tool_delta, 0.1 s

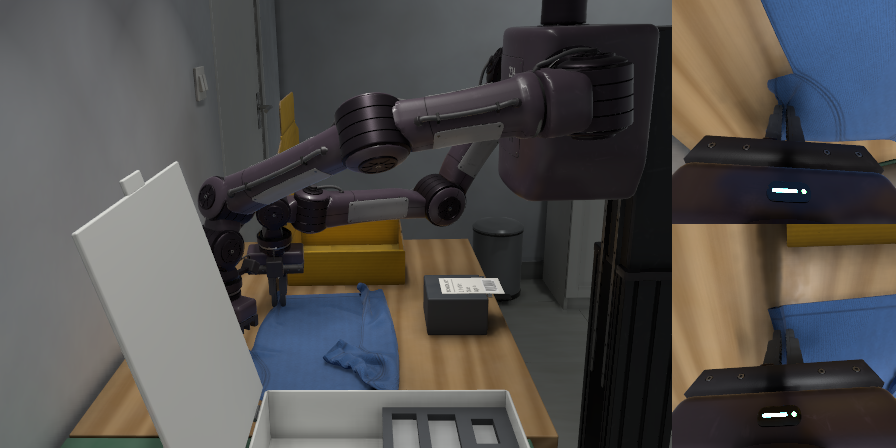R -136 539 1237, -1 99 14, 100 1 1, 6. L -203 540 981, -1 100 0, 85 1 -53, 6. Base. Camera 554, -1 29 96, 100 3 0

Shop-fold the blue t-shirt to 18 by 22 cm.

R500503503500500500497 L500503504500500500497 B500500500
